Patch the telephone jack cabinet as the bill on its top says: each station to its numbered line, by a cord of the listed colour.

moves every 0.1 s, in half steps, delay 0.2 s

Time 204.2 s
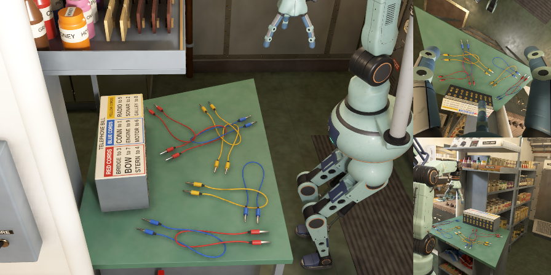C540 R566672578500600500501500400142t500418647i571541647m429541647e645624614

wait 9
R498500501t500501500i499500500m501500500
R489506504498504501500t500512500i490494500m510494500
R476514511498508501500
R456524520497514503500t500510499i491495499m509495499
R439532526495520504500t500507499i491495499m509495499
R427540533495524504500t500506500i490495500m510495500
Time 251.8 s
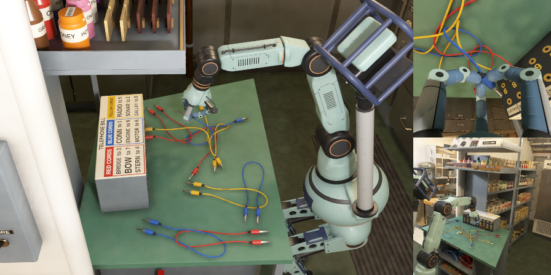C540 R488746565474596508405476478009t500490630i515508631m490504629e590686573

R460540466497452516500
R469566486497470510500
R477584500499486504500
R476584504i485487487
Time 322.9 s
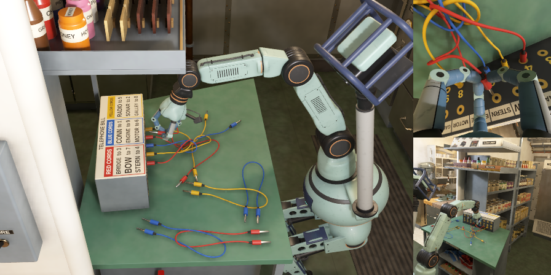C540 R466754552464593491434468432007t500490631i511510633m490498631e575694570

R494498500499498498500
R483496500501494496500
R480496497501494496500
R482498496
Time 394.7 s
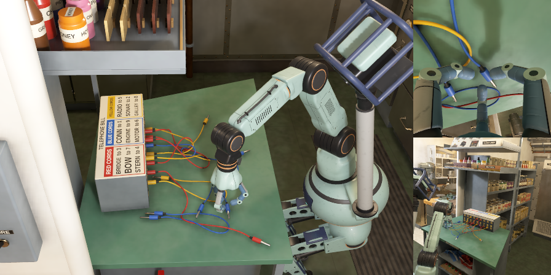C540 R520773488501599486557488419028t500478633i519511633m481511633e582693555

hold
hold
Rt500503501i495498500m504497500
hold
R502506499t500503501i495497500m504497500
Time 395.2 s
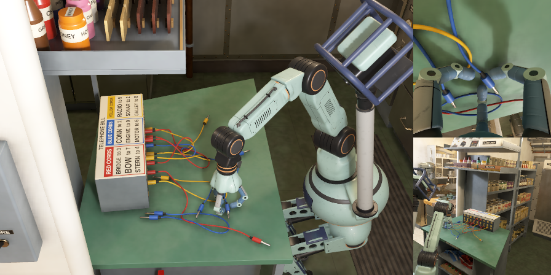C540 R520775488501599486557488418028t500478631i519511633m481511633e581693555

Rt500503501i495497500m505497500
Rt500503501i500499500m501500500
Rt500503501i501500499
Rt500503501
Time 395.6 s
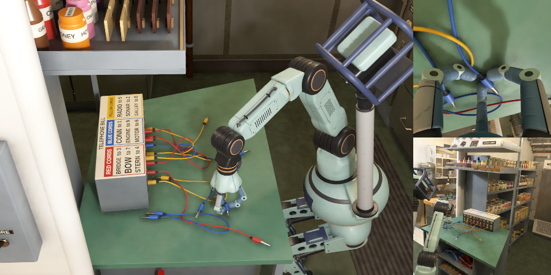C540 R520775488501599486557488418019t500482632i514508633m485508633e581693555

Rt500504501
Rt500499501i499500500
Rt500503498i492496496m508496495
Rt500508495i486492491m514492490
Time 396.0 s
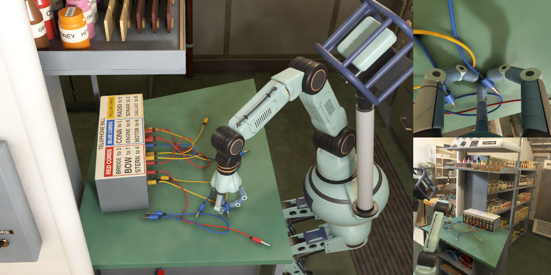C540 R520775489501599486557488418018t500485632i516509633m485508633e581693555

Rt500512492i482490486m518490486
hold
Rt500509495i483490488m515496490
hold
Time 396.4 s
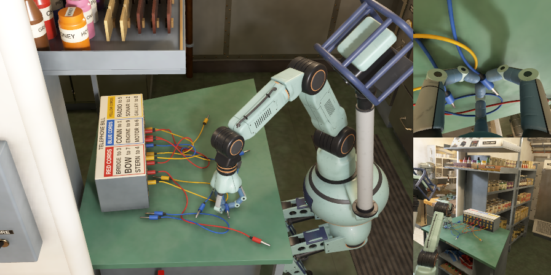C540 R520776488501599486557488418009t500489629i513508631m489501629e581693555

hold
Rt500509495i483488487m515498490
hold
hold
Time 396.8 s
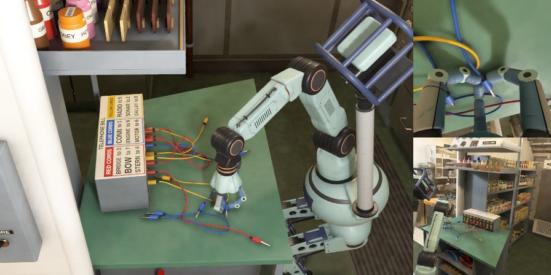C540 R520776488501599486557488418007t500490629i512509631m490499629e581693555

hold
R499492498
R500480500
R500460500
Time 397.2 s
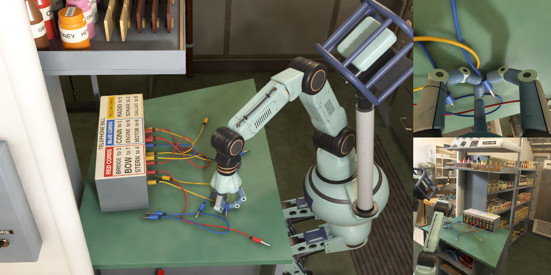C540 R520776488501599486557488418007t500490629i512509632m490499629e581693555

R501444502500502500500
R501438502500504500500
R501440502
R501454502500502500500
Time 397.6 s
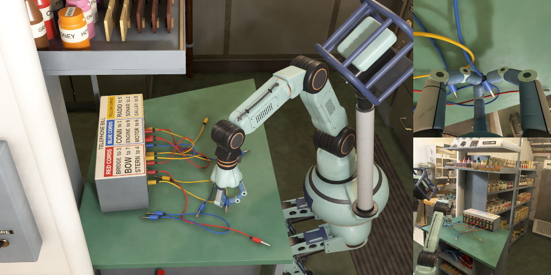C540 R520768488501599486556488418007t500491629i511510632m490499629e582692556

R501472502
R500486500
hold
hold
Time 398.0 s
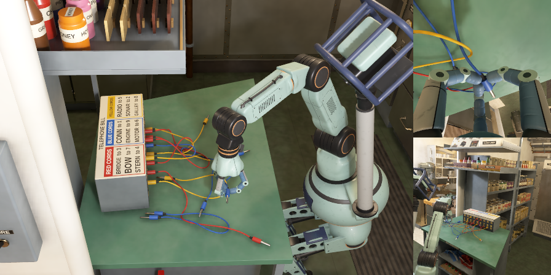C540 R520758489501599486555488417007t500491629i511510632m490499629e584691556

hold
hold
R500484500500502500500
R500464500
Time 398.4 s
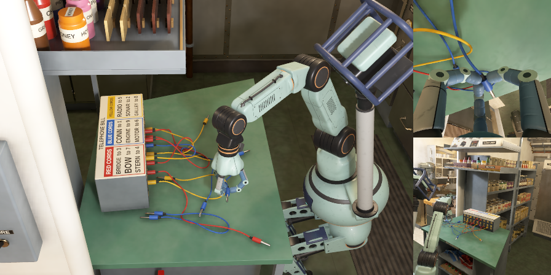C540 R520757489501599486555488417007t500491629i511510632m490499629e584691556

R501436502500504500500
R501412504497506499500
R504398505491508499500
R505396507485508499500
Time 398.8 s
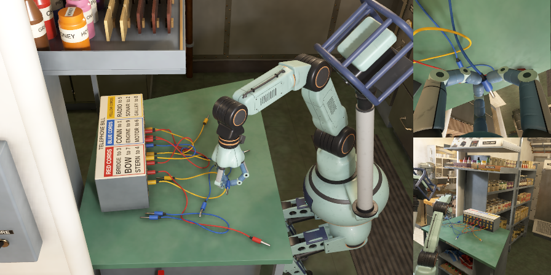C540 R520747489500599486552488416007t500491629i511510632m490499629e584691556

R503392508475510501500
R500392506467510501500
R501392508460510502500
R501394508456510503500
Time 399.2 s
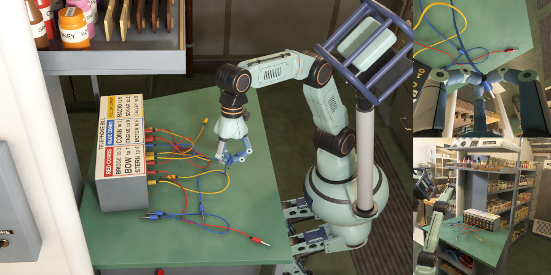C540 R521723490499596471546475415007t500491629i511510632m490499629e586690559

R499394509453510506500
R499394509453512506500
R500394511455512506500
R499394509460512506500
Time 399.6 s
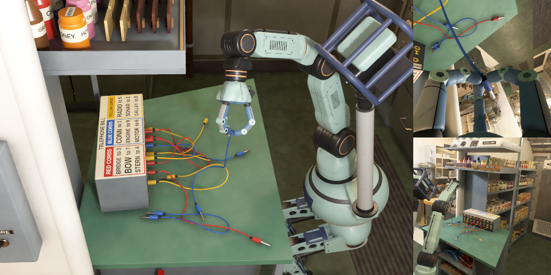C540 R520699491493581441541449425007t500491629i511510632m490499629e592686567

R499396509467512508500
R499408509475512507500
R498430507482508504500
R499454503490506502500
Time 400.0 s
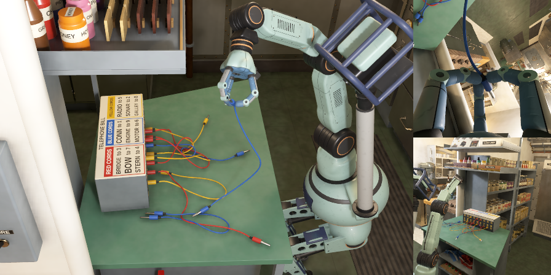C540 R520675493484561423538432438007t500491629i511510632m490499629e597684571

R498478501
hold
hold
hold
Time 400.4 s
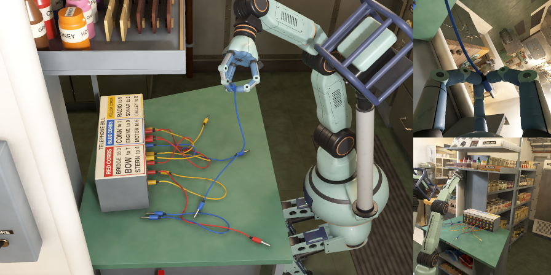C540 R520666494480556420536428441007t500491629i511510632m490499629e596684571

hold
hold
hold
hold
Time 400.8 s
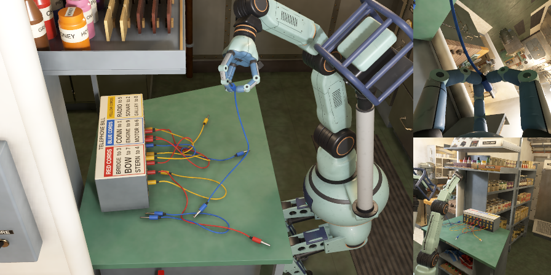C540 R520667494480556420536428441007t500491629i511510632m490499629e596684571

hold
hold
hold
hold
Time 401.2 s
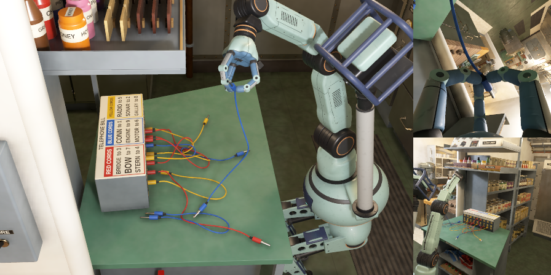C540 R520667494480556420536428441007t500491629i511510632m490499629e596684571

hold
hold
hold
hold
hold
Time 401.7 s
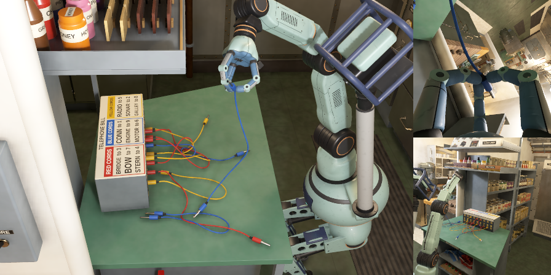C540 R520667494480556420536428441007t500491629i511510632m490499629e596684571

hold
hold
hold
hold
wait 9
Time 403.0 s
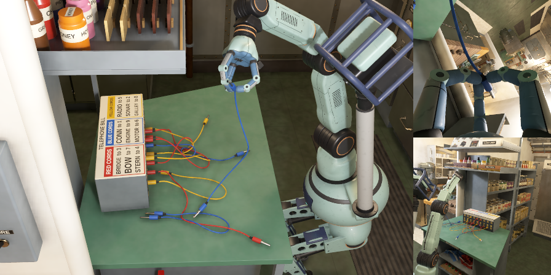C540 R520667494480556420536428441007t500491629i511510632m490499629e596684571

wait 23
R502496506500502500500
R506490511502504499500
R516480522502506499500
R522474530502508499500
R526472537504510499500
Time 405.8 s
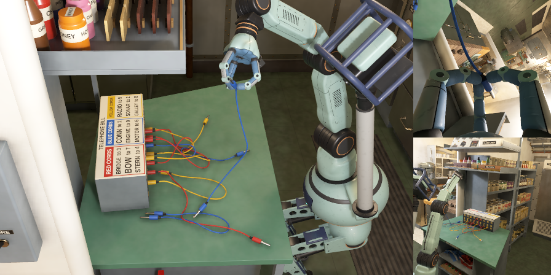C540 R521665495479557420535428440007t500491629i511510632m490499629e596684571

R528472537504510499500
R529472539504510499500
R528472543504508499500
R528476543502508499500
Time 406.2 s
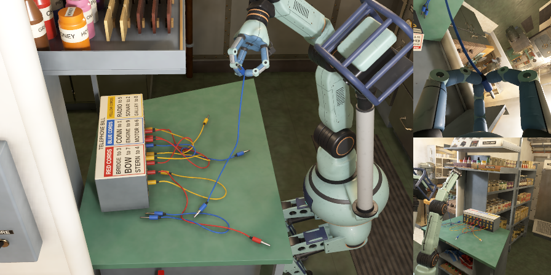C540 R526659503473558423530429436007t500491629i511510632m490499629e601683574

R529480545500510500500
R529482545498508501500
R527484546497508503500
R524486544497508503500
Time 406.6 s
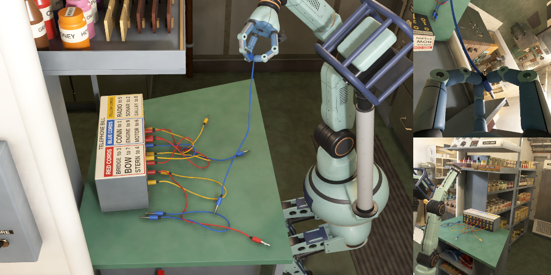C540 R532654513468559426525430434007t500491629i511510632m490499629e607682577

R526488542498506501500
R518492532498504501500
R509496520498504501500
R505498509
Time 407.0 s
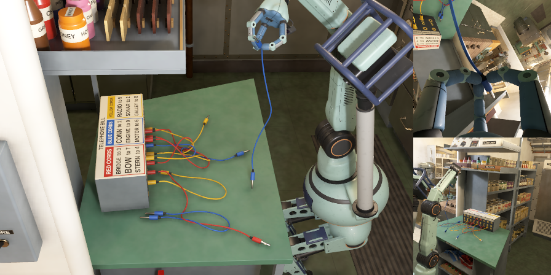C540 R538651523463556426523428434007t500491629i511510632m490499629e617680578

hold
hold
hold
hold
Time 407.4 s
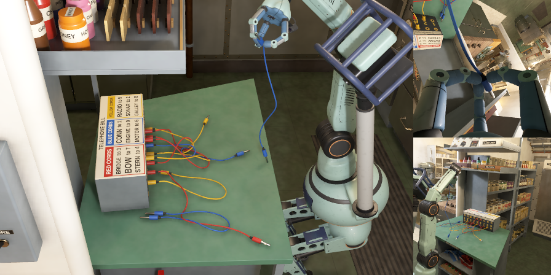C540 R538650525462556426522428434007t500491629i511510632m490499629e620680576

hold
hold
hold
hold
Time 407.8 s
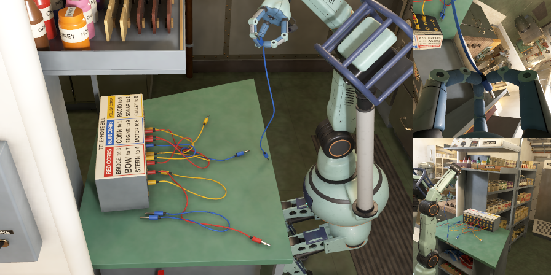C540 R538650525462556426522428434007t500491629i511510632m490499629e620680577

hold
hold
hold
hold
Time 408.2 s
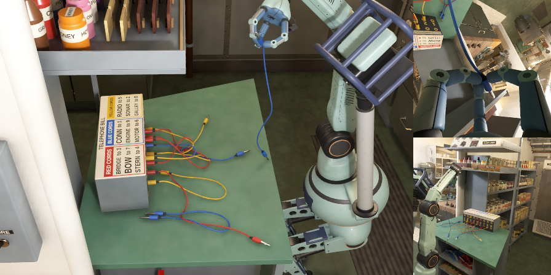C540 R538650525462556426522428434007t500491629i511510632m490499629e620680577

hold
hold
hold
hold
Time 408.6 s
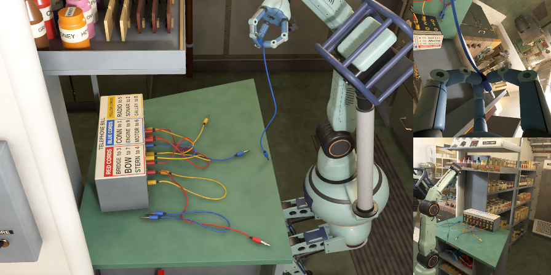C540 R538650525462556426522428434007t500491629i511510632m490499629e620680577

hold
hold
hold
hold
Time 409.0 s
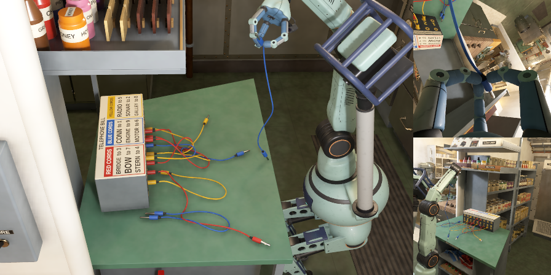C540 R538650525462556426522428434007t500491629i511510632m490499629e620680577

hold
hold
hold
hold
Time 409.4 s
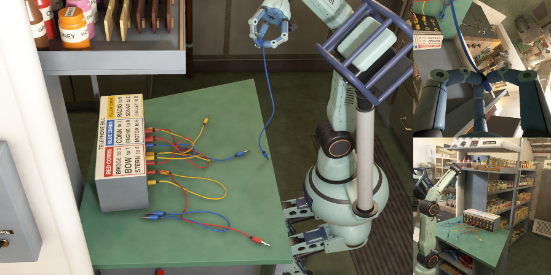C540 R538650525462556426522428434007t500491629i511510632m490499629e620680577

hold
hold
hold
R495504493502498499500
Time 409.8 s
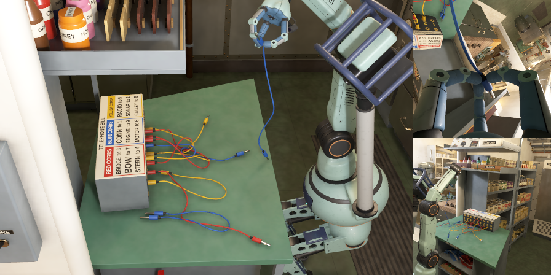C540 R538650525462556426522428434007t500491629i511510632m490499629e620680577

R490508484504498499500
R486514473505496496500
R485518463507492495500
R482522456506492498500
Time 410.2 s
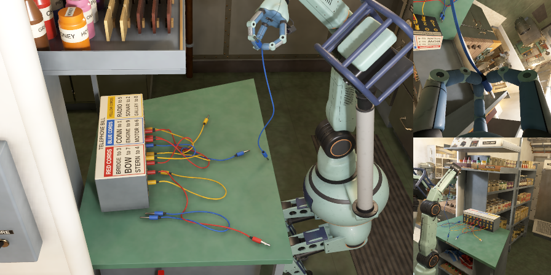C540 R537652522464558427523429433007t500491629i511510632m490499629e618680578

R483522453500492500500
R486518454492492503500
R484518455489492506500
R481518454486492507500
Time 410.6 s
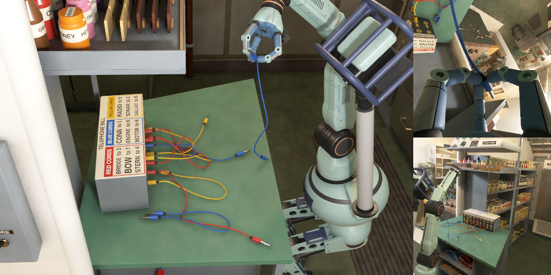C540 R534656512469559426526430433007t500491629i511510632m490499629e611681579

R482516451481492507500
R482514451477492508500
R482512451474492510500
R482512451472492510500
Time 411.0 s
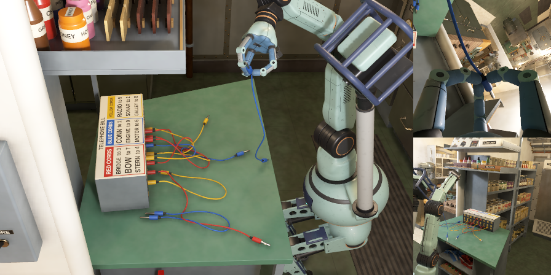C540 R530660501471548417533424444007t500491629i511510632m490499629e612681580

R483510453471494508500
R484510455475494507500
R484510457479494507500
R487508469483496506500
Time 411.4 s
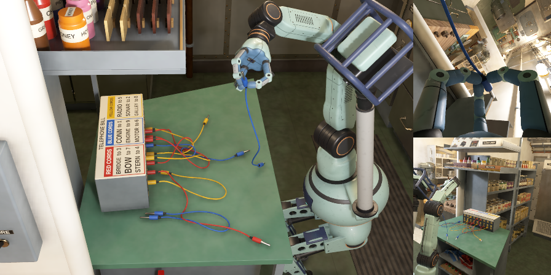C540 R526662490474529408541417463007t500491629i511510632m490499629e614681581

R491506480488498502500
hold
hold
hold
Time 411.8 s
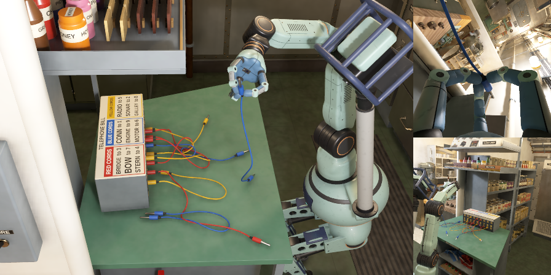C540 R524663484476518405544415473007t500491629i511510632m490499629e613681581

hold
hold
hold
hold
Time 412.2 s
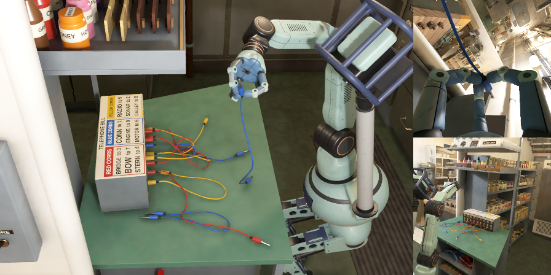C540 R524663484476518405544414473007t500491629i511510632m490499629e613681581

hold
R500506513506502498500
R501516532515504495500
R504526558527508492500
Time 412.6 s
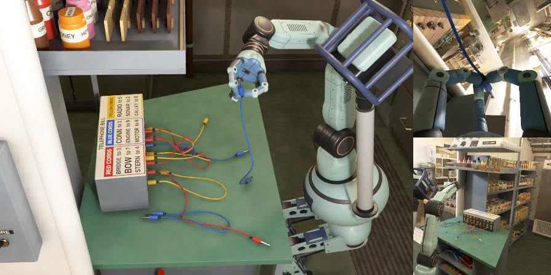C540 R524663484476518405544415472007t500491629i511510632m490499629e613681581

R508536580538512488500
R509542595545516484500
R503548597547518483500
R497552597548520480500
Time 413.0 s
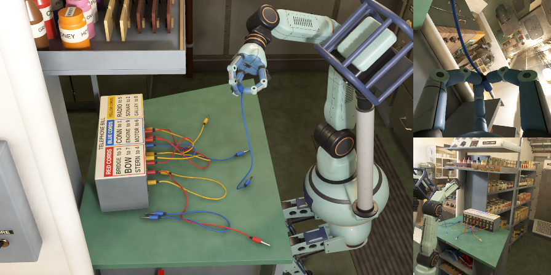C540 R525670498471540413536420451007t500491629i511510632m490499629e617680581

R490556595548522479500
R482558592546524475500
R478560591546526473500
R473562590543528472500
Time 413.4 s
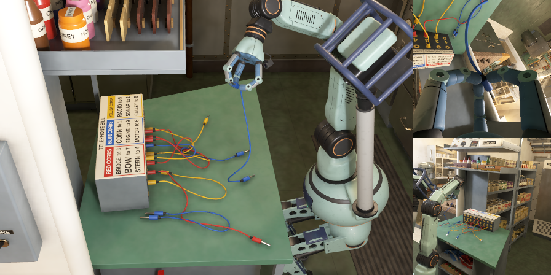C540 R523683520468571437516439422007t500491629i511510632m490499629e618680580

R472562587539530473500
R469564584531530474500
R463566581523528477500
R457568581515528482500
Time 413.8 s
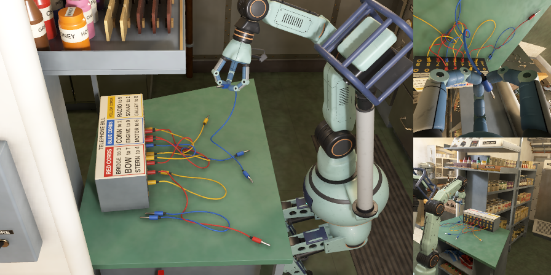C540 R517697540474591468487464408007t500491629i511510632m490499629e609681576

R454568578506528487500
R453568576499526492500
R449570571494526494500
R444570569491526493500
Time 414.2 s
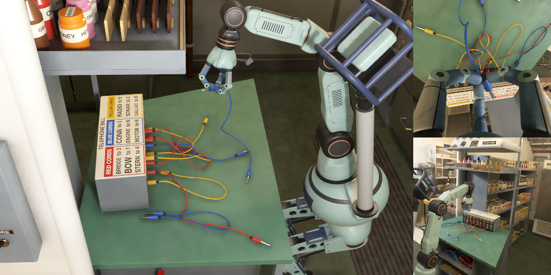C540 R508711558481596480464474410007t500491629i511510632m490499629e602683574

R438568565489522493500
R434568560487520492500
R432566554483520493500
R428568554481518494500
